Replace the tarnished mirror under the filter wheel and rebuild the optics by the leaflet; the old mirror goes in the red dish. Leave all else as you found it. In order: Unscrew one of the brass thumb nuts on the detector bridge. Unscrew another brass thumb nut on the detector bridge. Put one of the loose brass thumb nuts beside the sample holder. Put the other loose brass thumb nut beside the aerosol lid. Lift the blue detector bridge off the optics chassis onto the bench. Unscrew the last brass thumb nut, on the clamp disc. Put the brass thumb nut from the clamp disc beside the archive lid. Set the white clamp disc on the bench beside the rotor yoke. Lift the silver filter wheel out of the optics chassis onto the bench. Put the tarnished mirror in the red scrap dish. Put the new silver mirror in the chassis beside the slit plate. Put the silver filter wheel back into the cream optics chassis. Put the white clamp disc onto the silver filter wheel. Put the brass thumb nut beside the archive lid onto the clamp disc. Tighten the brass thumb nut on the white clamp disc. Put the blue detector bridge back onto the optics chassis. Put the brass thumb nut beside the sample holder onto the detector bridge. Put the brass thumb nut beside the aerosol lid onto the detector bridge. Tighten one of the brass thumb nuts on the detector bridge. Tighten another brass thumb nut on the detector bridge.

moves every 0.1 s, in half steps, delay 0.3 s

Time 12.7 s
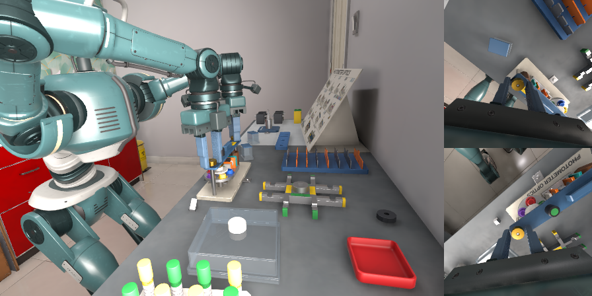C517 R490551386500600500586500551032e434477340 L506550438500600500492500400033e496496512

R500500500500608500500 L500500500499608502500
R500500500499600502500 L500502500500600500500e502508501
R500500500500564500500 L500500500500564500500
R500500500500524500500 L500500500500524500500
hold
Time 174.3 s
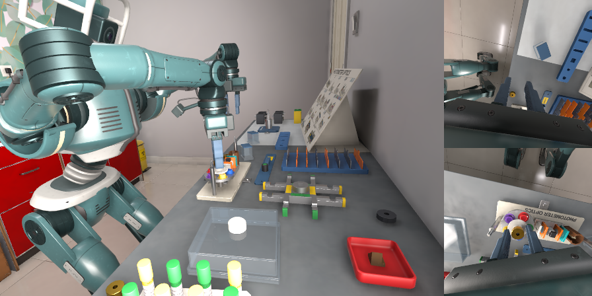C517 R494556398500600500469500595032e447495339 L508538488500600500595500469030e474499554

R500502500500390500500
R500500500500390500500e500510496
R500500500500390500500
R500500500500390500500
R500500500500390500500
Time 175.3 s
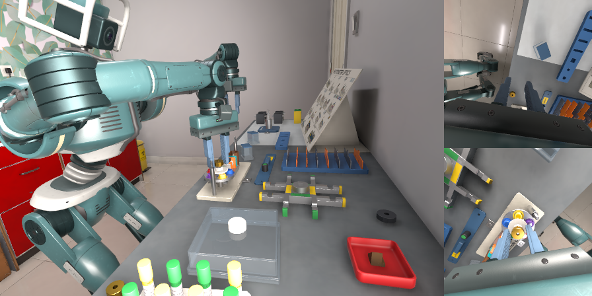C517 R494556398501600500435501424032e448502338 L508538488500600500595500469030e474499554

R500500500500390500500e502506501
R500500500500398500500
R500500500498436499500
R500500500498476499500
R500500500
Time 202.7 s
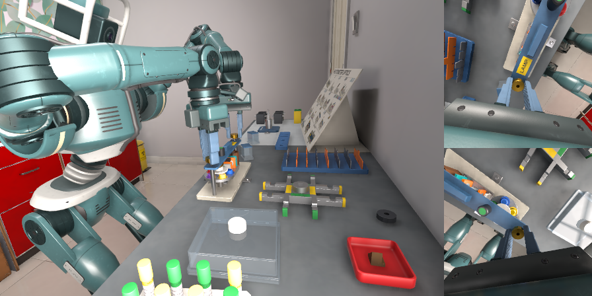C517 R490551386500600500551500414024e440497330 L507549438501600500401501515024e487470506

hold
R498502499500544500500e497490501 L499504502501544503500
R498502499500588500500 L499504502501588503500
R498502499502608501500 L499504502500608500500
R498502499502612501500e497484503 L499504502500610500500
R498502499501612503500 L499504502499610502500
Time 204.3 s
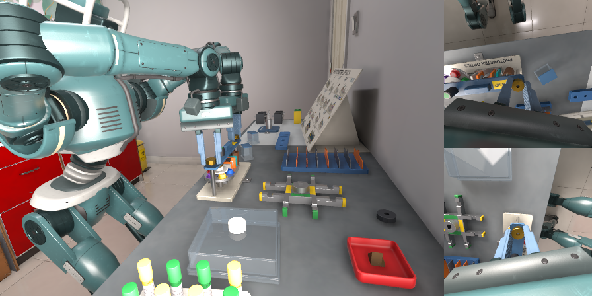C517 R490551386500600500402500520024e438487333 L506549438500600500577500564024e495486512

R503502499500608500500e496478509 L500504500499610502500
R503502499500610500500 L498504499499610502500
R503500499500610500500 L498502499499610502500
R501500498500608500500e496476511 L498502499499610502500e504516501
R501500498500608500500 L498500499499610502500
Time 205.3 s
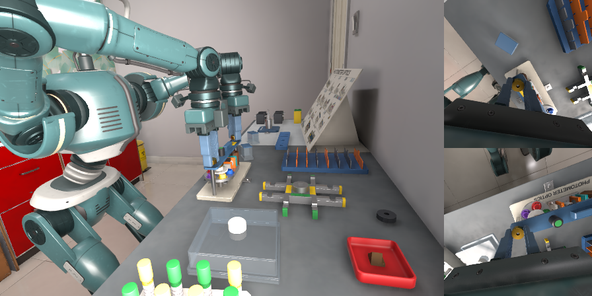C517 R491551386500600500566500575024e436476338 L507549438501600500517500401024e498495513

R499494497500610500500e491468522 L497496501499608502500
R499494497500610500500 L497496501499610502500
R499494497500600500500 L497494501499602502500
R499494497500564500500 L497494501499564502500
L497494501499524502500
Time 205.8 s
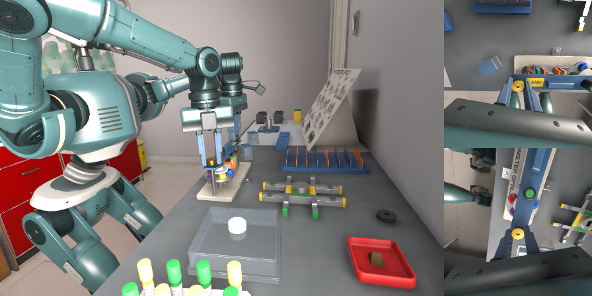C517 R490551386500600500599500485024e434469344 L507549438501600500427500432024e499498513

R499494497500504500500
hold
R499494497498500499510 L499494502502500501510
R499494497498500499509 L499494502502500501509
hold
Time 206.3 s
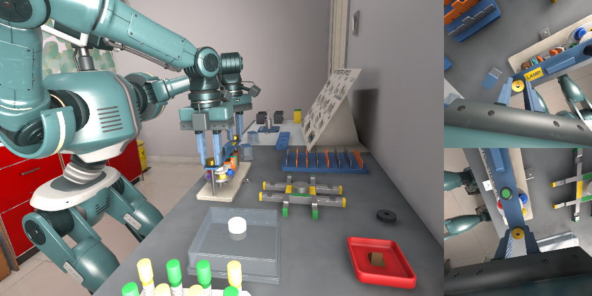C517 R490551386500600500594500467024e433467346 L507549438500600500415500447024e500500513

L500500500499498502500
R500500500502492501500 L500502500499492502500
R500500500500454500500 L500500500500454500500e497490501
R500500500500414500500 L500500500501414498500
R500502500500394500500 L500500500500396500500
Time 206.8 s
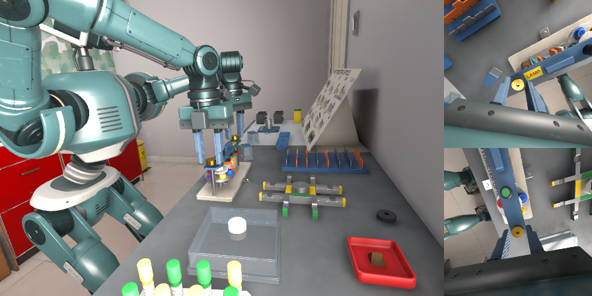C517 R490550386500600500596500472033e433467345 L506549438500600500418500442033e500499513

R500502500500390500500e506526481 L500502500500392500500
R500500500500392500500 L500502500500390500500e496484500
R499500502500392500500 L498500499500390500500
R502502501500390500500 L500500500500392500500
R502502501500390500500 L500502500502390501500e494482498
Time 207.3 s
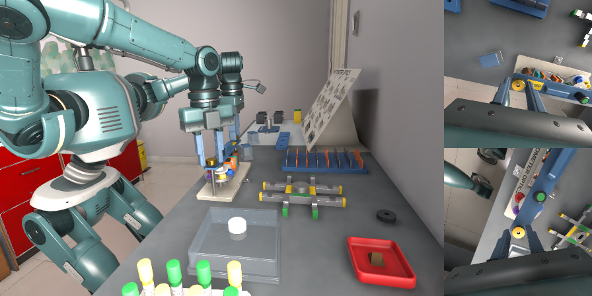C517 R490550386500600500584500555033e435473340 L506549438500600500491500400033e499496513

R500500500501392498500 L500500500502390501500
R500500500501390498500e503520488 L500500500500390500500
R500500500500390500500 L500500500500392500500
R500500500500390500500 L500502500500390500500
R500502500500392500500 L501502498503392499500e493478495
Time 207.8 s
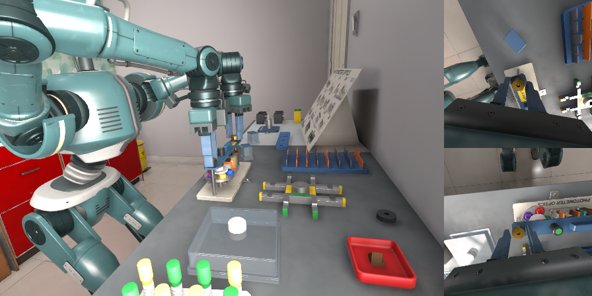C517 R490550386500600500488500599033e436480336 L506549438500600500585500447033e497492513

R500502500500390500500 L500500500503390499500
R501500503500390500500e506516496 L500500500500390500500
R502502501500390500500 L500502500500390500500
R500502500500390500500 L500500500500390500500
R498500499500392500500e503516493 L500500500500390500500e491476496
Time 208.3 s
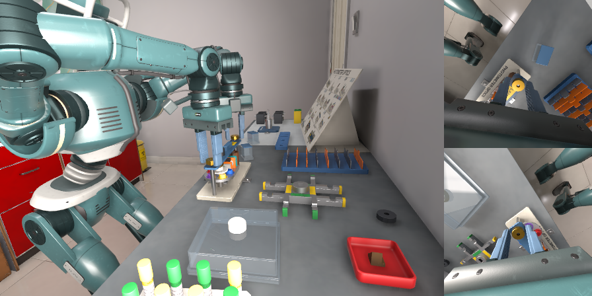C517 R491550386500600500410500543033e438486333 L506549438500600500590500543033e496487512

R500500500501390498500 L500500500502390501500
R500500500500390500500 L500498500502390501500
R500500500500390500500e503514497 L500500500501392498500
R500500500500390500500 L500500500501392498500
R500500500500390500500 L500500500502390501500e485472490
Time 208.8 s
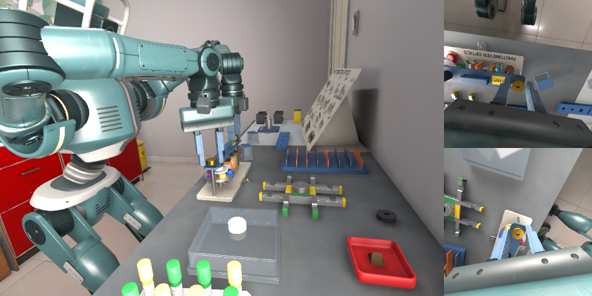C517 R490551386500600500415500447033e439491332 L507549438500600500511500599033e494482511

R500500500500392500500 L500500500502390501500
R500500500500390500500e503510499 L500500500500390500500
R500500500500398500500 L500498500500398500500
R500500500500436500500 L500498500500436500500
R500500500500474500500
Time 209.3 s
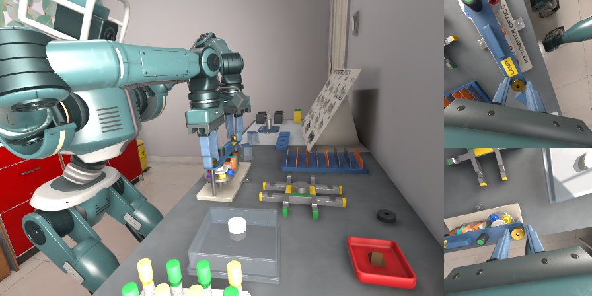C517 R490551386500600500490500401033e439495331 L506550438500600500429500570033e490475508

L500502500500496500500
hold
hold
R500500500500500500467 L500500500500502500467
hold
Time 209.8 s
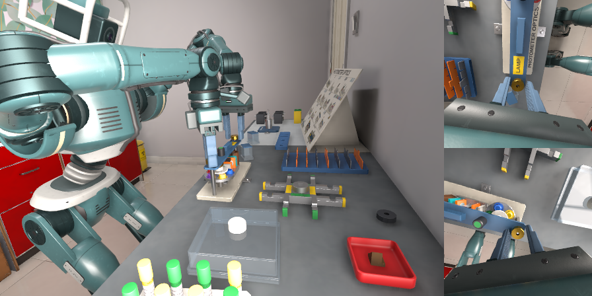C517 R490551386500600500519500402033e440496331 L506549438500600500412500547033e489473508

hold
hold
R501500498500508500500 L500500500500506500500
R501500498500546500500 L500500500500544500500
R501500498500586500500 L500500500500586500500
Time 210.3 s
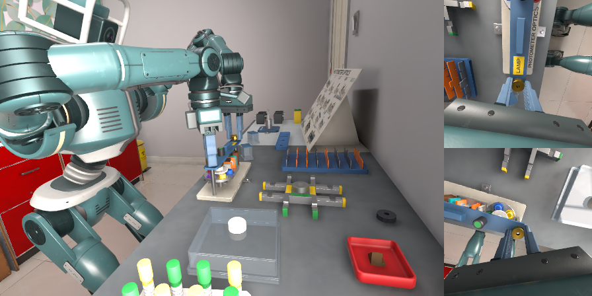C517 R490551386500600500518500402023e440496331 L506549438500600500412500548024e489473508

R501500498500606500500e497482503 L500500500500606500500
R501500498500610500500 L500500500500608500500
R501500498500610500500 L500500500500608500500
R501500498500612500500e496482505 L500500500500610500500e510522508
R501500498500612500500 L500500500497610501500
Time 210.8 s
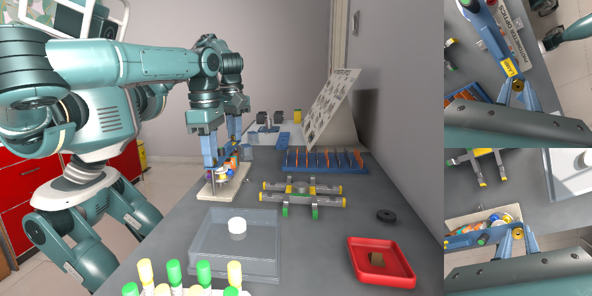C517 R490551386500600500442500419023e439493331 L506549438500600500474500597024e492478510

R501500498500612500500 L500500500497610501500
R501500498500612500500 L500500500499610502500e509520506
R501500498500610500500 L500500500498608499500
R501500498500610500500e495478507 L500500500497610501500
R501500498500612500500 L500500500499610502500
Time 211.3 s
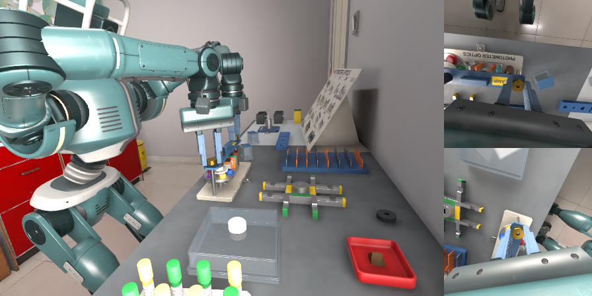C517 R490551386500600500400500506023e438489332 L506550438500600500568500574024e495484511

R501500498500612500500 L500500500499610502500
R500500500502612501500e494478509 L500500500499610502500e505516504
R500502500502612501500 L498500499499610502500
R500502500500612500500 L498500499499610502500
R500502500500610500500 L498500499499610502500
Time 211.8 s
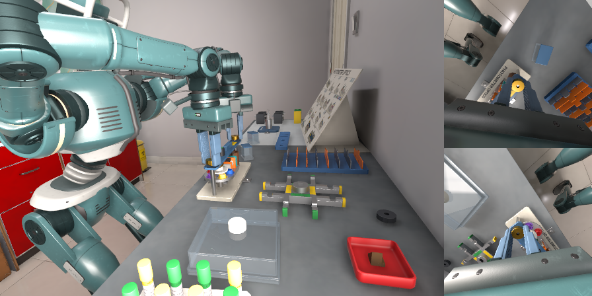C517 R490551386500600500443500582023e437484334 L507550438501600500600500492024e497489512

R500502500502610501500e495474513 L498500499499610502500e504514501
R500502500500610500500 L498500499499610502500
R500502500500610500500 L498500499499610502500
R500502500502610501500 L498500499499610502500
R500502500500610500500 L498500499499610502500e503510499
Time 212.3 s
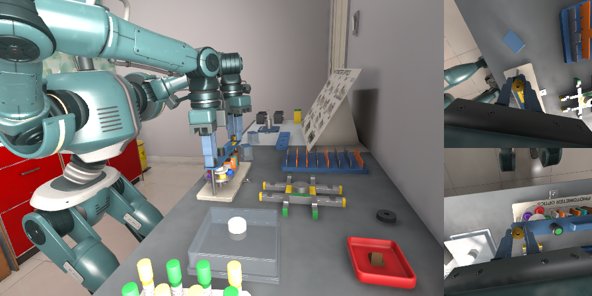C517 R490551386500600499549500587023e436478338 L507550438501600500537500407024e498494513

R500502500500610500500 L498500499501612503500
R500502500500610500500e493470523 L497500501501610503500
R500502500500610500500 L497500501499610502500
R500502500500602500500 L497500501499602502500
R500502500500566500500 L497500501499566502500
